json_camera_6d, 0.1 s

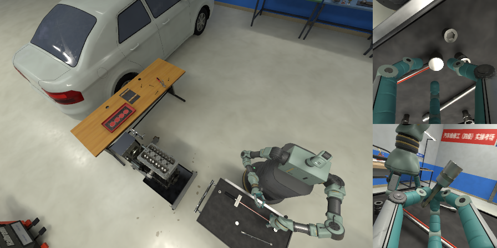R 624 699 1317, -5 74 -67, -94 20 29, 3, tips 0 -15 146, 2 5 144, -7 4 143. L 723 836 1319, 12 51 85, 82 44 -37, 49, tips 0 32 146, 28 -16 146, -28 -16 146. Base. Camera 2515, -9 -49 -87
{"right": {"position": [0.624, 0.699, 1.317], "rotation": [-0.351, -0.644, -0.680, -0.935, 0.201, 0.292], "gripper": 0.003, "thumb": [0.000, -0.015, 0.146], "index": [0.002, 0.005, 0.144], "middle": [-0.007, 0.004, 0.143]}, "left": {"position": [0.723, 0.836, 1.319], "rotation": [0.562, -0.744, 0.362, 0.819, 0.436, -0.374], "gripper": 0.049, "thumb": [0.000, 0.032, 0.146], "index": [0.028, -0.016, 0.146], "middle": [-0.028, -0.016, 0.146]}, "base": [0.000, 0.000, 0.000]}

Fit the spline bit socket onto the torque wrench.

{"right": {"position": [0.651, 0.709, 1.329], "rotation": [-0.403, -0.683, -0.609, -0.909, 0.217, 0.357], "gripper": 0.036, "thumb": [0.000, 0.016, 0.124], "index": [-0.029, -0.017, 0.109], "middle": [0.023, -0.014, 0.113]}, "left": {"position": [0.723, 0.836, 1.320], "rotation": [0.562, -0.742, 0.365, 0.819, 0.437, -0.373], "gripper": 0.049, "thumb": [0.000, 0.033, 0.146], "index": [0.028, -0.016, 0.147], "middle": [-0.028, -0.016, 0.146]}, "base": [0.000, 0.000, 0.000]}
